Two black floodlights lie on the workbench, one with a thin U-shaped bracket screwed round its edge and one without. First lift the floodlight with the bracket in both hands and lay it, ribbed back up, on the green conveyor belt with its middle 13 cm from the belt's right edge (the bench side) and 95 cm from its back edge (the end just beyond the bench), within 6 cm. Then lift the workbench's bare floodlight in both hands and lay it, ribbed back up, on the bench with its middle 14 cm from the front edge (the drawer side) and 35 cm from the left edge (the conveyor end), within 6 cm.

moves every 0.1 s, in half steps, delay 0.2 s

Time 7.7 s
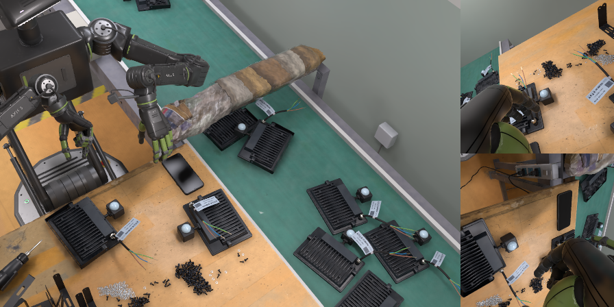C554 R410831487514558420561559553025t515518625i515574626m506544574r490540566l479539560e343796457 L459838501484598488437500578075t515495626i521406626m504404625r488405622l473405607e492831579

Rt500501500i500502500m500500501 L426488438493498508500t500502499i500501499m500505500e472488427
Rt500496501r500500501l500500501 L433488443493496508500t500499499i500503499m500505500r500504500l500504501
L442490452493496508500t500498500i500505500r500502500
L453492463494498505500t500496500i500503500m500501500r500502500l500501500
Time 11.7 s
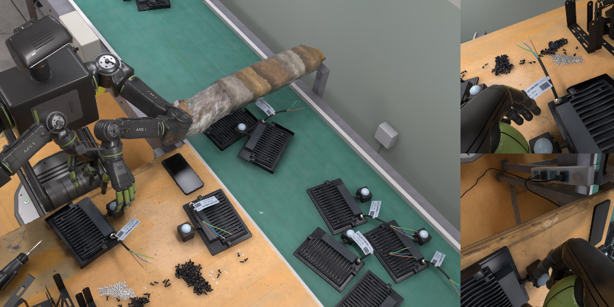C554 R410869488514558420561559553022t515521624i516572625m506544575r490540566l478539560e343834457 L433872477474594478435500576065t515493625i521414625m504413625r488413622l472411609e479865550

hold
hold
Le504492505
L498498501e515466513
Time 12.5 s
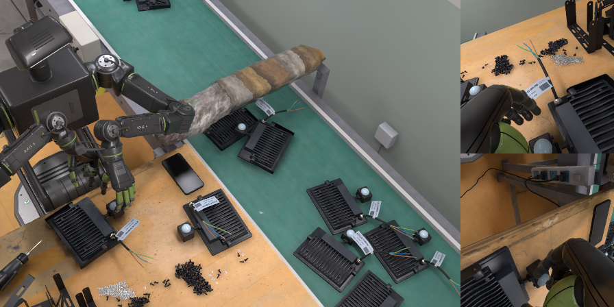C554 R410869487514558420561559553022t515521624i516572625m506544575r490540566l478539560e343834457 L433872477475594478434500576065t515493625i521414625m504413625r488413622l472411609e481858552

L498498501e505430520
Le503432521
Le498434519
hold
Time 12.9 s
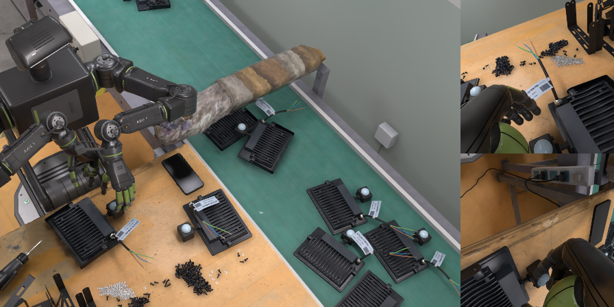C554 R410869487514558420561559553022t515521624i516572625m506544575r490540566l478539560e343834457 L433872477475594477434501575065t515493625i521413625m504413625r488413622l472411609e484843557

hold
hold
R499508503 L500512504
R499520507 L499528507e504510503
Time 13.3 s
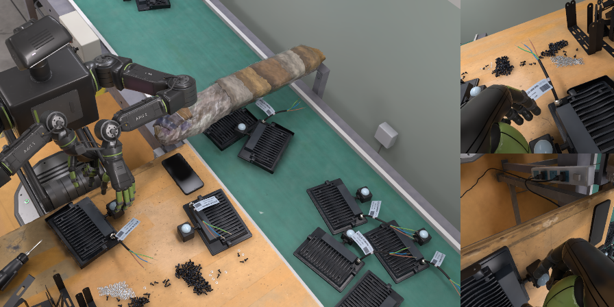C554 R410869487514558420561559553022t515521624i516572625m506544575r490540566l478539560e343834457 L433872477474594477434500575065t515493625i521413625m504413625r488413622l472411609e484835559

R498530510 L499542507e505518502
R497534508 L499546507e504524498
R498538505 L498544505e504524498
R499542503 L497536504e504520500
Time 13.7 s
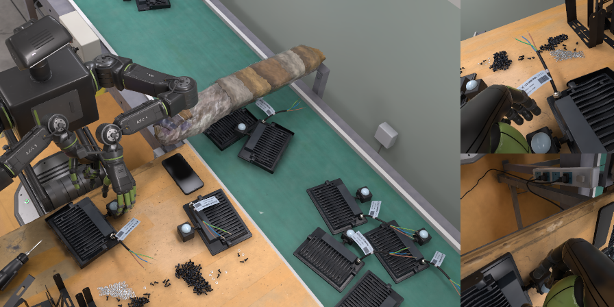C554 R410874489514558420561559553022t515521624i516572625m506544575r490540566l478539560e344836457 L433879478474594477434500575065t515493625i521413625m504413625r488413622l472411609e485837560

R499536503 L498528501
R497528504 L498520501
L498510501
R498502501
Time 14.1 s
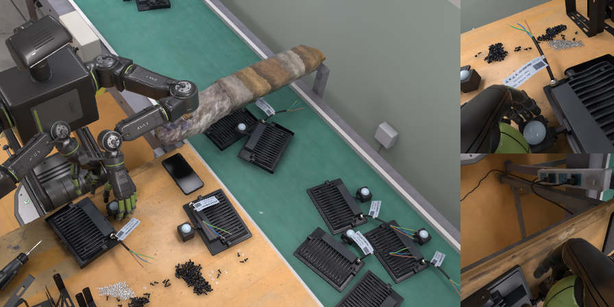C554 R410882489514558420561559553022t515521624i516572625m506544575r490540566l478539560e345841456 L433887479474594477434500575065t515493625i521413625m504413625r488413622l472411609e485841559

hold
Lt500496500i500505500m500505500r500505500l500506500
hold
Lt500496500i500505500m500505500r500505500l500506500
Lt500496500i500505500m500505500r500505500l500506500
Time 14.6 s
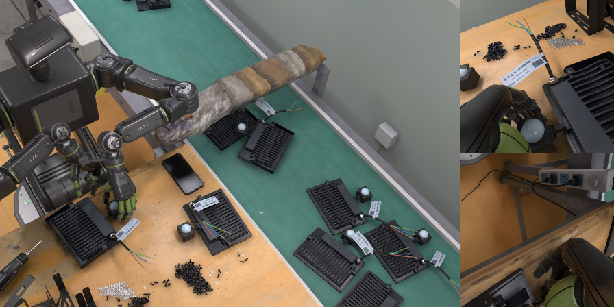C554 R410884489514558420561559553022t515521624i516572625m506544575r490540566l478539560e345842456 L433888479474594477434500575063t515492625i521414625m504414625r488414622l473412609e485842559

Lt500496500i500505500m500505500r500505500l500506500
Lt500496500i500505500m500505500r500505500l500506500
Lt500496500i500501500m499500500r500505500l500506500
Lt500496500i500499500m500499500r500505500l500506500
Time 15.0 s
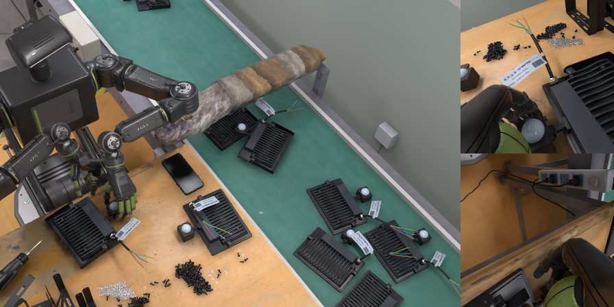C554 R410884489514558420561559553022t515521624i516572625m506544575r490540566l478539560e345842456 L433888479474594477434500575052t515487625i521421625m504421625r488420622l472421609e485842559

Lt500496500r499500500l500506500
Lt500495500r500499500l500505500
L499498503t500495500l500505500
Lt500493499i500504500m500502500r500501500l500495500
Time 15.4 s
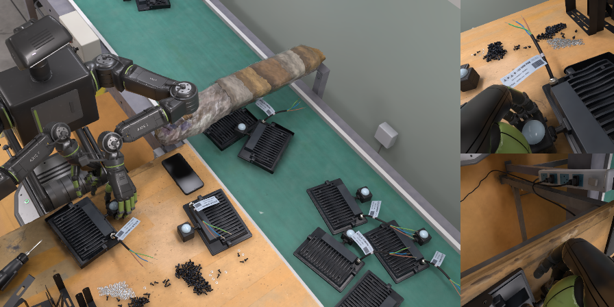C554 R410884489514558420561559553022t515521624i516572625m506544575r490540566l478539560e345842456 L433888478474594477434500575047t515483625i521421625m504421625r487423622l472428609e485842559

Lt501479495i500512498m500506499r500503499
Lt503466489i499519497m500510498r500505499
Lt503464487i499520496m500510497r500506499
Lt504463486i499522495m500512497l500502500
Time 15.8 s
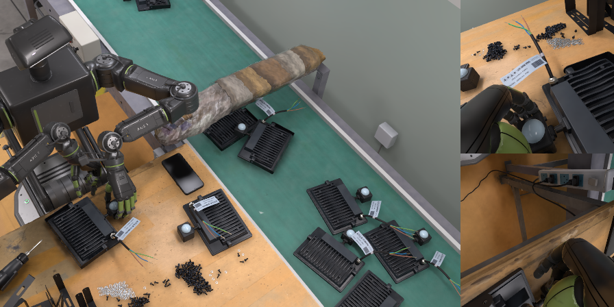C554 R410884489514558420561559553022t515521624i516572625m506544575r490540566l478539560e345842456 L433888479474594477434500575043t515480625i521422625m504422625r487422622l472427609e485842559

hold
Lm500512497
hold
hold
hold
R501498502
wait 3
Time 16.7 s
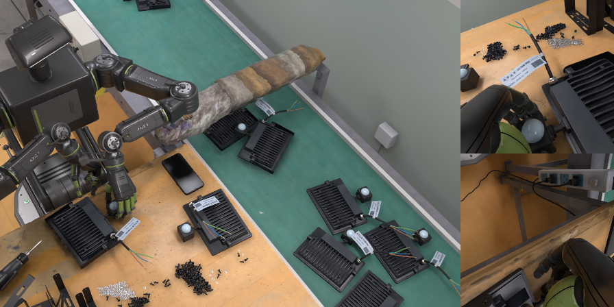C554 R410884489514558420561559553022t515521624i516572625m506544575r490540566l478539560e345842456 L433888479474594477435500576041t515479624i520423625m504423625r487423621l472427609e486842559

R501500502 L497488499
R501502502 L495476498
R498504501 L494462496
R496504500 L491454495
R491504495 L491458495
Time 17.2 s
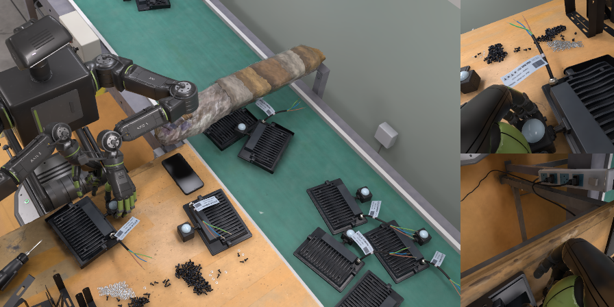C554 R411884489514558420561559553022t515521624i516572625m506544575r490540566l478539560e345843456 L432885478475594478434500576041t515479624i520423625m504423625r487423621l472427609e485842559

R487502491 L494470496
R483500488 L497484499
R484498490
R490498494
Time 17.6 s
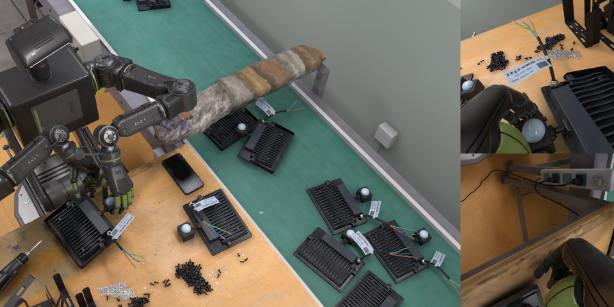C554 R409885487514558420561559553022t515521624i516572625m506544575r490540566l478539560e343844456 L431878477475594477435501576041t515479624i520423625m504423625r487423621l472427609e484838558

hold
hold
Rt500506500i500496500
hold
Rt500506500i500496500
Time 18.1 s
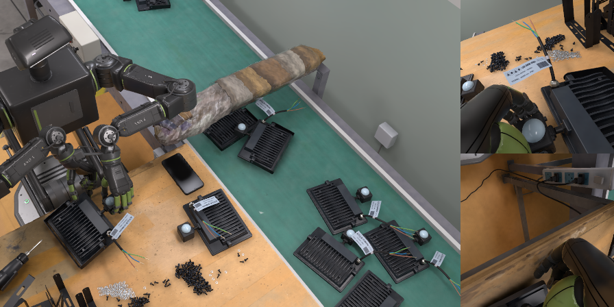C554 R407885486514558420561559553022t515521624i516572625m506544575r490540566l478539560e340844455 L431878477475594477435501576041t515479624i520423625m504423625r487423621l472427609e484838558

Rt500505500i500496500
Rt500504500i500496500
Rt500499500i500496500
Rt500499500i500496500
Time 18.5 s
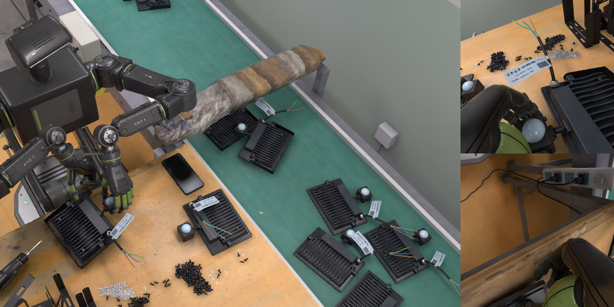C554 R407885486514558420561559553014t515527625i516568625m506543575r490540566l478539560e340844455 L431878477475594477435501576041t515479624i520423625m504423625r487423621l472427609e484838558

Ri500496500
Ri500495500
Ri500495500
Ri500495500
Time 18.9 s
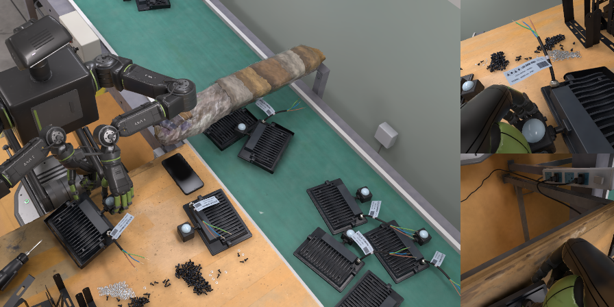C554 R407885486514558420561559553012t515526625i516563625m506544575r490540566l478539560e340844455 L431878477475594477435501576041t515479624i520423625m504423625r487423621l472427609e484838558

Ri500495500
Ri500495500
Ri501494500
Rt501516496i502487495m500500498r500500499l501500499 Lt503463487
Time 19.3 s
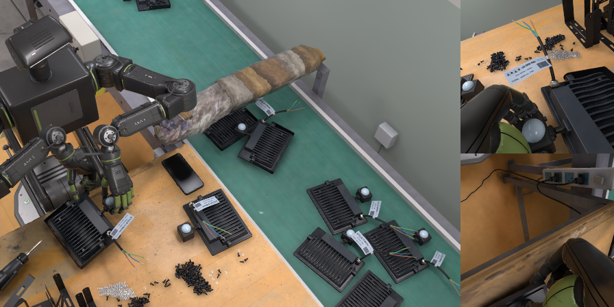C554 R407885486514558420561559553009t515526625i516558626m506544575r490540566l478539560e340844455 L431878477475594477435501576041t515479624i520423625m504423625r487423621l472427609e484838558

Rt503528491i505476488m500500497r500500497l501500497
Rt504536485i506470482m500500497 L499498503501498502500
Rt506537483i506471482m500500497r500500497 L499498503
Rt507537483m500500497r500500497l501501497
